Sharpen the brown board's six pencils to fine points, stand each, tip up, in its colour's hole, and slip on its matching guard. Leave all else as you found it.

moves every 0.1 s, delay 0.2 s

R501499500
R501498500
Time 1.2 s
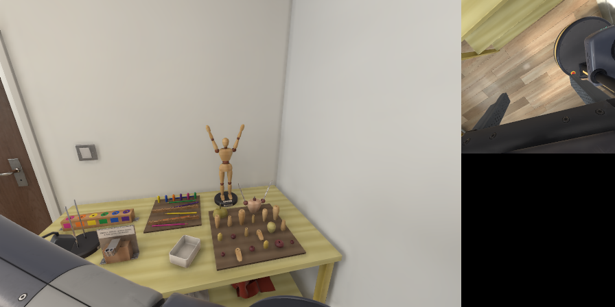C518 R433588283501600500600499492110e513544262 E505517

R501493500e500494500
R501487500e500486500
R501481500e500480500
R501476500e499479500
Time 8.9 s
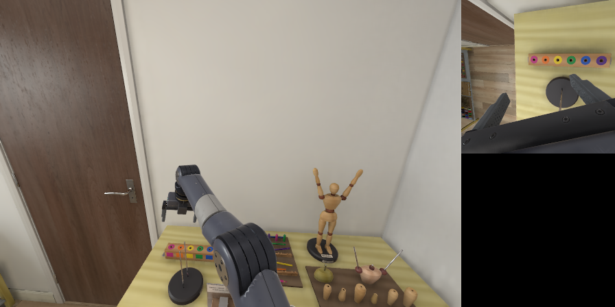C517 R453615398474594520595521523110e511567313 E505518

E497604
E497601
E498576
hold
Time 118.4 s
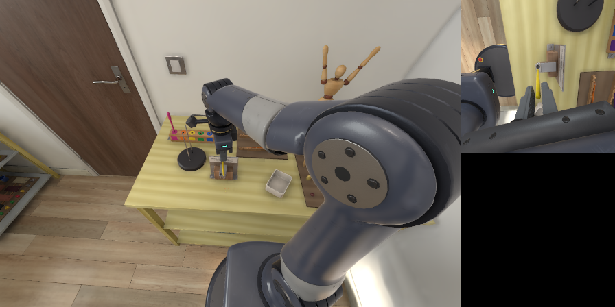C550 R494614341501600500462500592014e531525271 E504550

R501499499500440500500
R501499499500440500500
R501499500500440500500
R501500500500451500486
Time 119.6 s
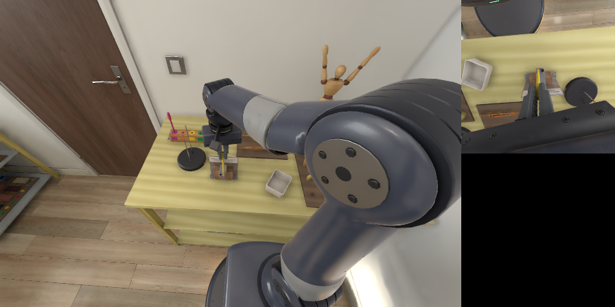C550 R494614341501600500400501506006e531525271 E504550

R501501500500561500500
R501501500500559500500
R500501500501560500500
R500501499501560500500
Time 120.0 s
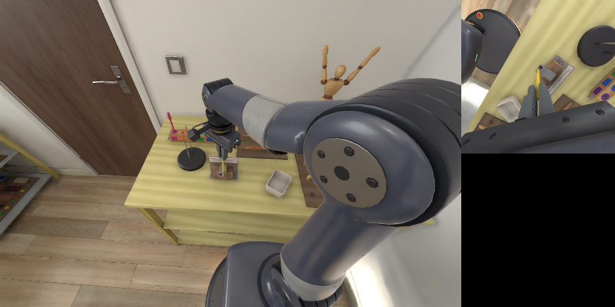C550 R494614341501600499443501582006e531525271 E504550

R501501500501560501500
R501501500500561501500
R501501500500560501500
R500501500500560500500
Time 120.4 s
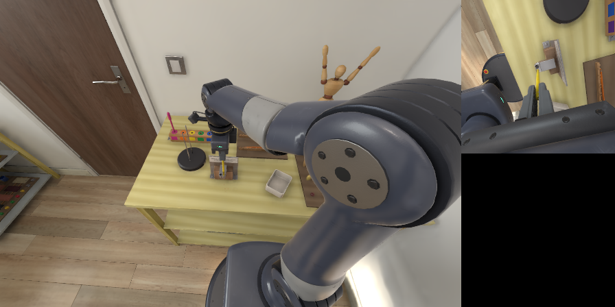C550 R494614341501600500529500596006e531525271 E504550

R500501500500559500500
R501501500501560500500
R501501500501561500500
R501501500500560500500
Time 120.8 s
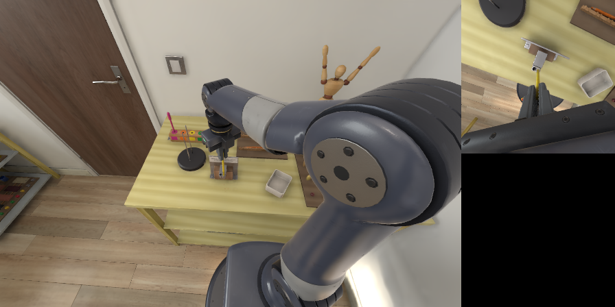C550 R494614341501600499593499537006e531525271 E504550

R501501500500560500500
R501501500500560500500
R501501500500561500500
R501501500501559500500
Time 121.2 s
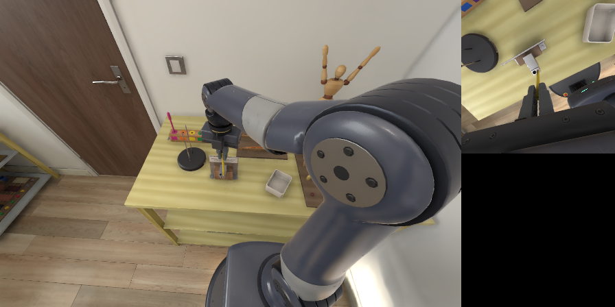C550 R494614341501600499580499441006e531525271 E504550

R501501500501560500500
R501501500500559500500
R501501500500559500500
R500501500501560500500
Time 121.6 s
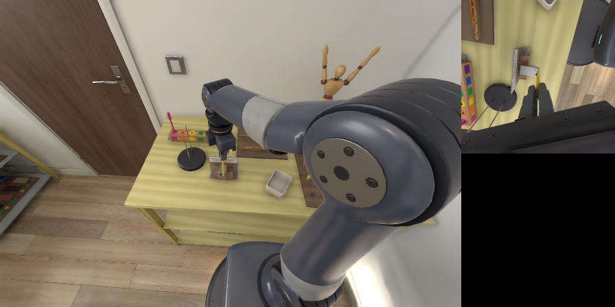C550 R494614341501600499516499401006e531525272 E504550

R500501499501560500500
R501501500501548501500
R501501500500525501500
hold
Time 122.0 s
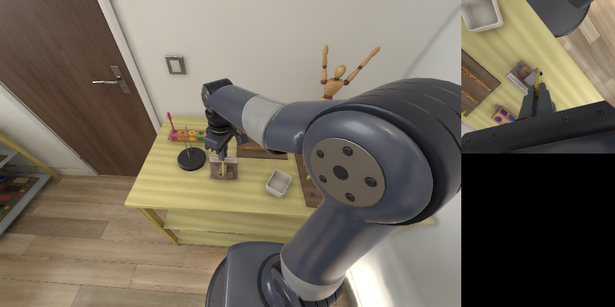C550 R494614341501600500434500425006e531525271 E504550

hold
R501501500500499500510
R501501500500499500508
hold
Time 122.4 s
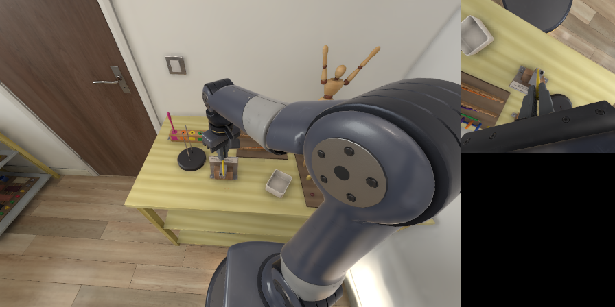C550 R494614341500600499424500435010e531525271 E504550

hold
R500500499500500500508
R500501499497496497500
R501504499494490493500
R501509500489481486500
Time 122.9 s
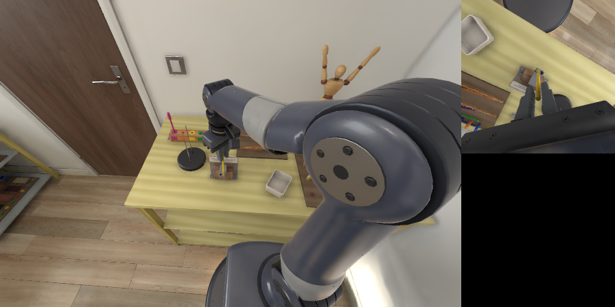C550 R494614340501600499425500434019e530525273 E504550

R502511499485473479500
R502513499485470475500
R502513499487468472500
R503513499490468470500
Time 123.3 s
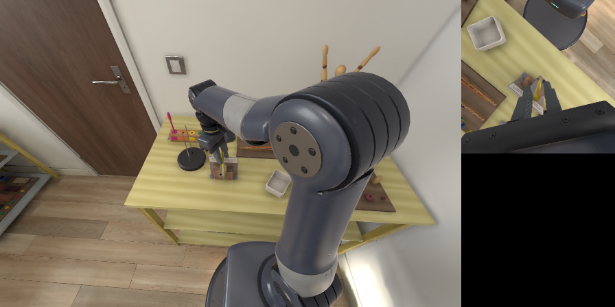C550 R494618341528595485450501414022e519531285 E504550

R503512499494469470500
R503510500498471472500
R503510500501472473500
R503509501504473475500
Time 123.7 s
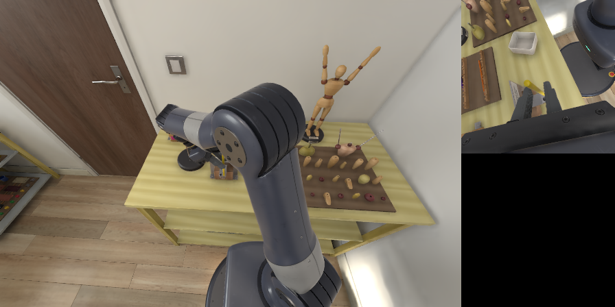C550 R495623340571571497496501400022e503539290 E504550

R503508502506472475500
R503507502509474477500
R502508502511475478494
R501507502512476481500
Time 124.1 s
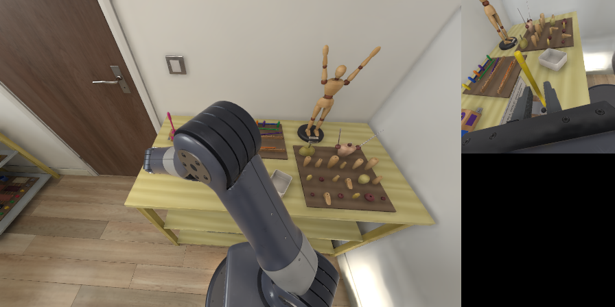C550 R496628341586534539541500409022e491544288 E504550

R501506502512478484500
R501504502510483488500
R501503501507489492500
R501501500504494496500
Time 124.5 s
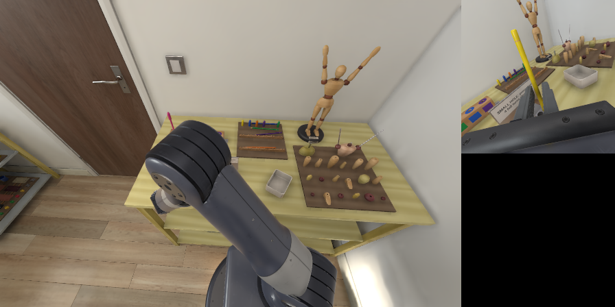C550 R496631343573504568568500427016e482551286 E504550

hold
hold
hold
R501500501500501501484
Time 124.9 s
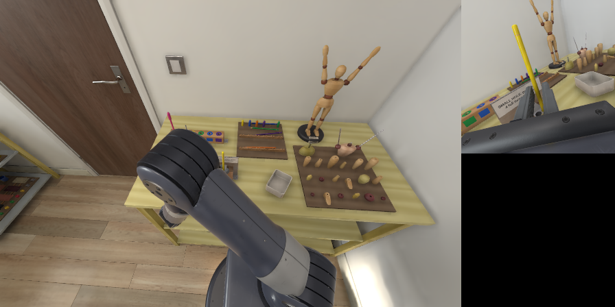C550 R496631343569499572572500431016e480552286 E504550

R500500501
R500499500500500500500
hold
hold
hold
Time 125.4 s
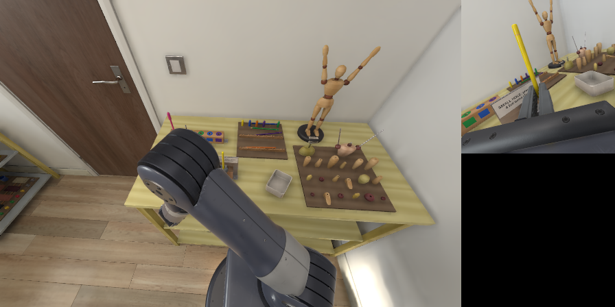C550 R496631343570499572572500430006e481552287 E504550

R501496500
R501491500
R501482500
R500474500
R496466501
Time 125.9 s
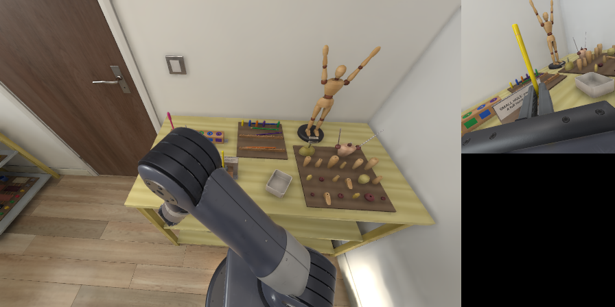C550 R496628343570499572572500430006e483549285 E504550

R490460504
R478457510
R467459516500500499500
R461465523496500495500
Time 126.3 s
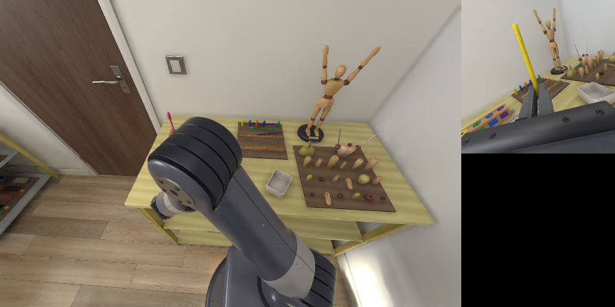C550 R491610345570500572572500430006e491541281 E504550

R461471527490499489500
R466477528482499480500
R471482527476498473500
R476487526474498470500
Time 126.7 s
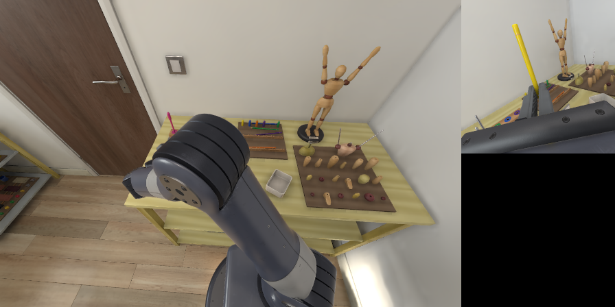C550 R474597356570500571569477432006e489543283 E504550

R478489527472498469500
R480491528471499468500
R481492529472499468500
R483494531472498467500
